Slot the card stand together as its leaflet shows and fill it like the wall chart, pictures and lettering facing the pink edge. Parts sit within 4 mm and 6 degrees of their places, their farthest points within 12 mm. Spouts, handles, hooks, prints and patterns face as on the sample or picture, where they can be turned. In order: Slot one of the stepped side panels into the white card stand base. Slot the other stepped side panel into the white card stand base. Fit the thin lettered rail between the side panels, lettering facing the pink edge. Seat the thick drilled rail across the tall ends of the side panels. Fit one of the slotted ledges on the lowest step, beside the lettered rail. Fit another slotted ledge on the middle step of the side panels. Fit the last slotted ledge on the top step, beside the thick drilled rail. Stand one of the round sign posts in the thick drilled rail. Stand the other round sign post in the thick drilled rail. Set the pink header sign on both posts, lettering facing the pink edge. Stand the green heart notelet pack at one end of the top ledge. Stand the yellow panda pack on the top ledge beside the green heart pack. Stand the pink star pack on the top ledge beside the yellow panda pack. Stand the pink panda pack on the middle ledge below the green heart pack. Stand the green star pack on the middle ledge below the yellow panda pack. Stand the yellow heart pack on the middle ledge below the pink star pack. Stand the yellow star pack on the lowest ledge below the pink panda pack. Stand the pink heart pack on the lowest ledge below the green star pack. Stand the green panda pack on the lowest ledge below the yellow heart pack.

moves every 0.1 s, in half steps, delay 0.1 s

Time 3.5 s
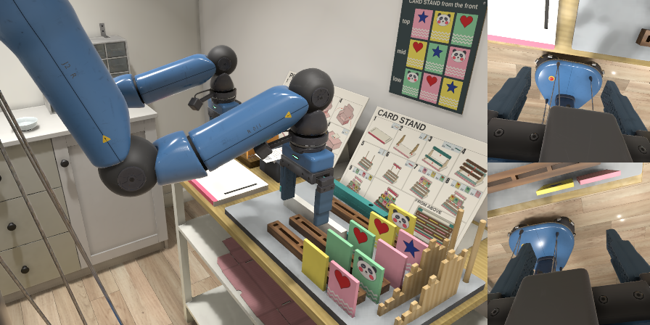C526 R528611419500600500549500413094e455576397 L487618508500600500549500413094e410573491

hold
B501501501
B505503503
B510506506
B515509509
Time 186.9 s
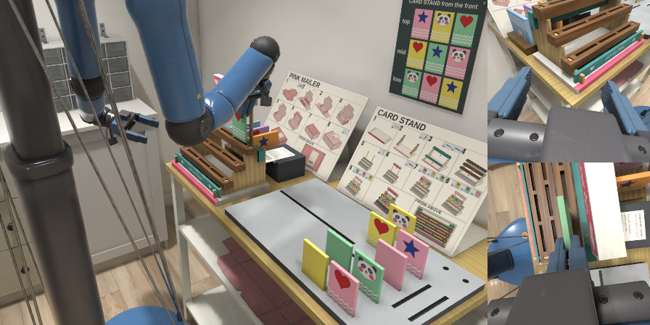C526 R499607543476587543585498553007e471580454 L420640591595525482477519405094e390580540

hold
R500502500
R502504501
R502506501
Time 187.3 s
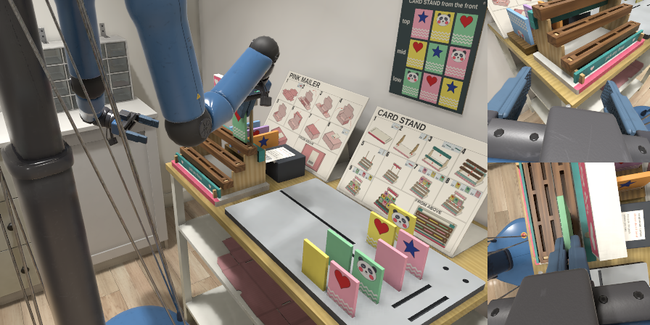C526 R499607543476587543585497553007e471580454 L420640591595525482477519405094e390580540

R500508500
R498508499
R500508500
R500508500
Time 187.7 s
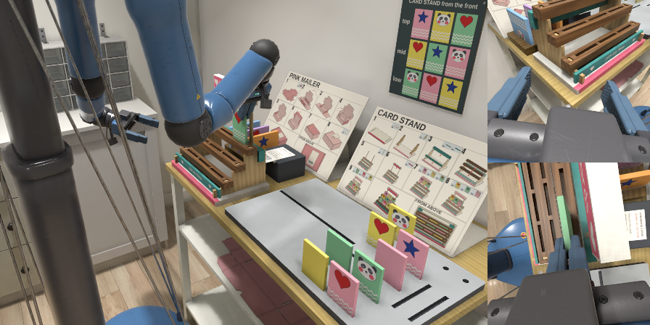C526 R499609543476587543585497553007e471580454 L420640591595525482477519405094e390580540

R500508500
R500508500
R501508498
R501508498
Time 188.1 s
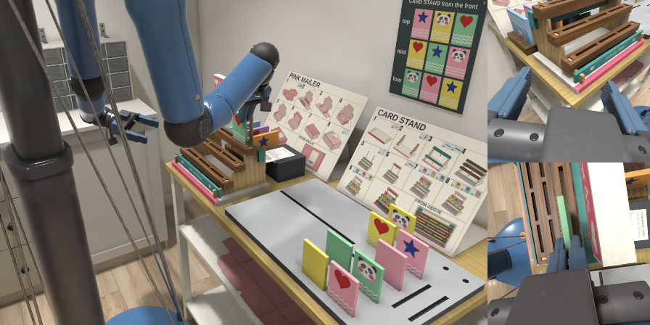C526 R499610543476587543585497553007e470580453 L420640591595525482477519405094e390580540

R500508500
R500504500
hold
hold
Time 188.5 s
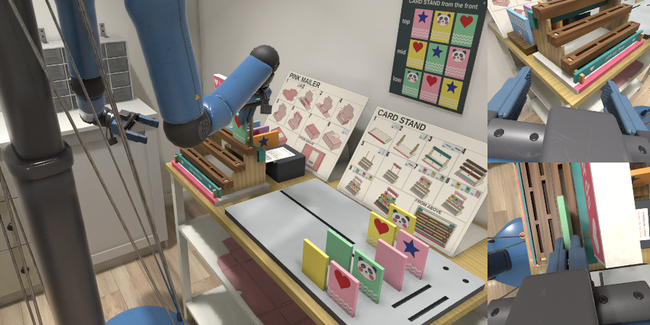C526 R499612543476587543585497553007e470580453 L420640591595525482477519405094e390580540

R500502500499500502508
hold
hold
hold
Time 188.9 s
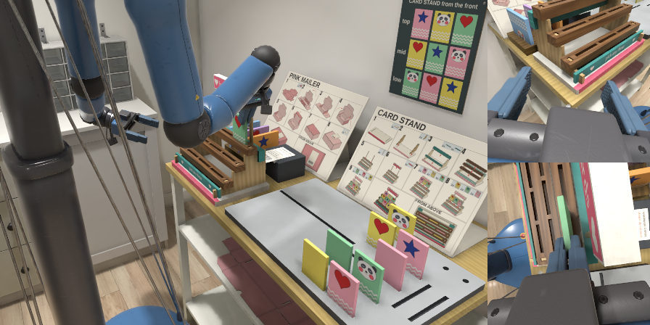C526 R499612543475587543585498553012e470580453 L420640591595525482477519405094e390580540

R498490499
R500474500
R501458496
R502448490
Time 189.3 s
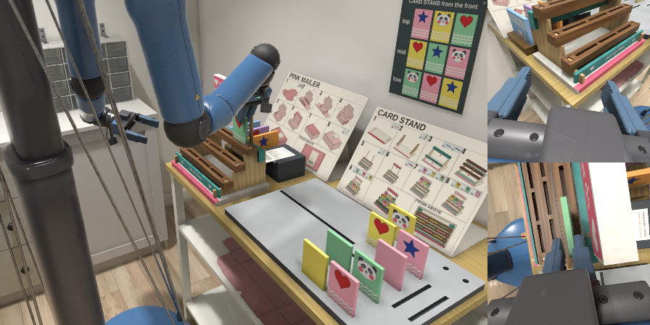C526 R499610543475587543585498553015e470580454 L420640591595525482477519405094e390580540

R508456473
R521476448498500499500
R538496426497500497503
R554510417495500496500
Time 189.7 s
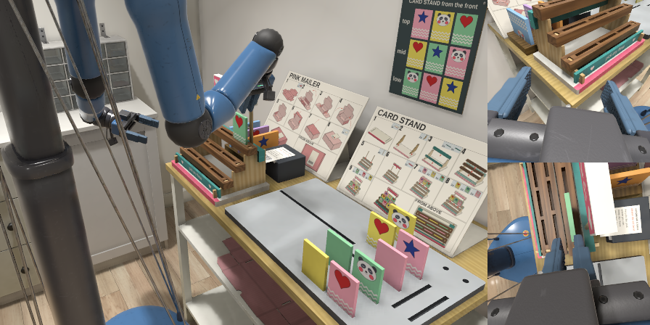C526 R502601536476587543585498553015e471580452 L420640591595525482477519405094e390580540

R565520417492500497507
R573526423489500496500
R581530430486500493500
R586530434484500490500
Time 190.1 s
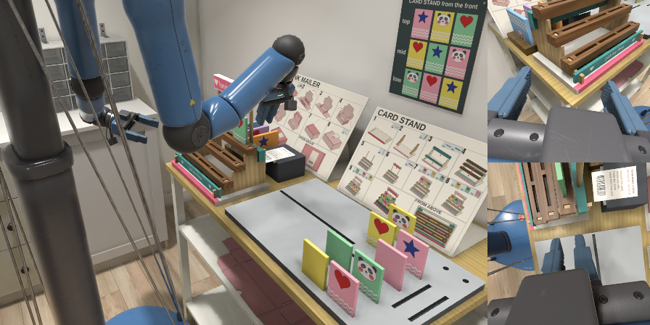C526 R515605518478590538585498553022e471581448 L420639591595525482477519405094e390580540

R588530434484500492500
R589530437482500491500
R592530440481500489500
R594530441481502489500
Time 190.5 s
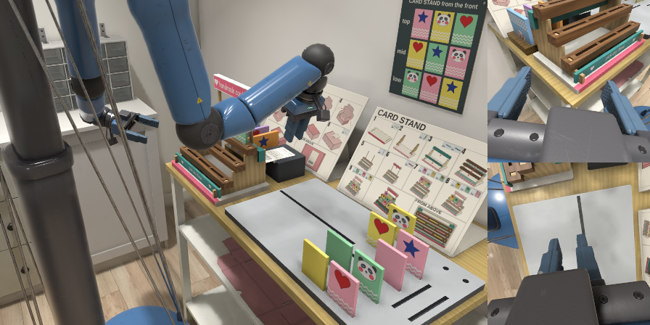C526 R535611504483595528585499553022e478579449 L420640591595525482477519405094e390580540

R594530441483502489500
R594530443483500489500
R595530443483500489500
R595530443483500489500
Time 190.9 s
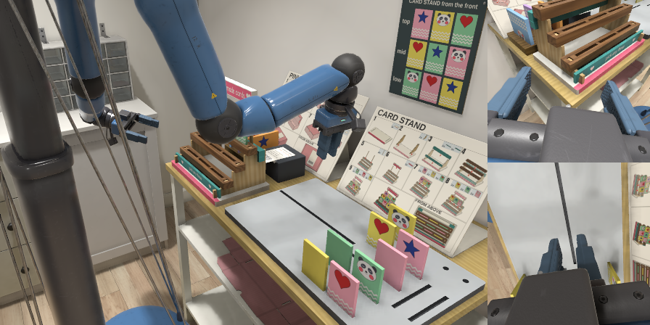C526 R553617492490598517585500552022e489577451 L420640591595525482477519405094e390580540

R594530443484500490500
R593530445488500491500
R591532444490500492500
R589536443491500495500
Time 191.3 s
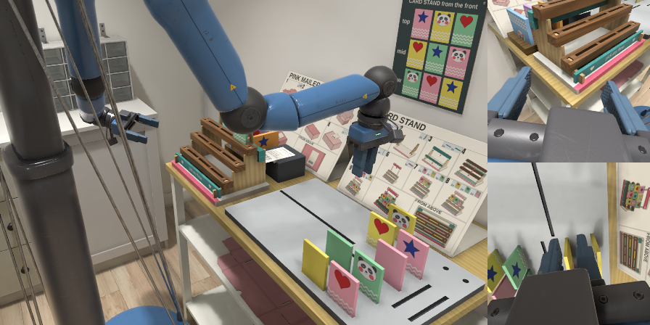C526 R576625478496600505585501552022e501571452 L420640591595525482477519405094e390580540

R581540449493500495500
R567540456
R546538468
R527534480
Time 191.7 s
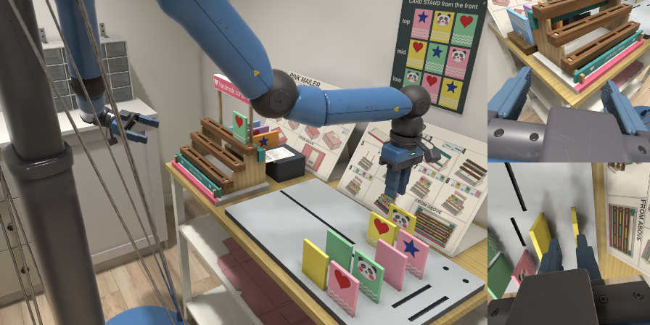C526 R593634467499600500585501552022e516562451 L420640591595525482477519405094e390580540

R512522491
R505508498
hold
hold
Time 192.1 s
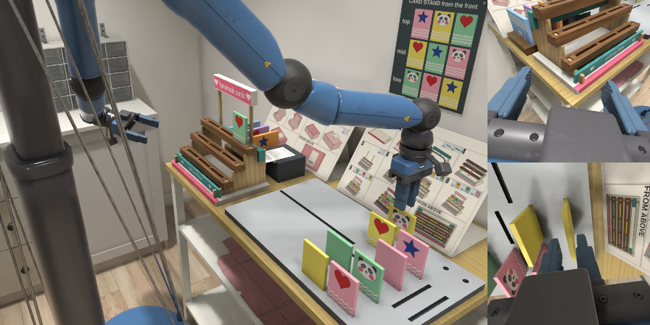C526 R596639464499600500585501552022e521558450 L420640591595525482477519405094e390580540

hold
hold
R499500502
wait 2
R500500500
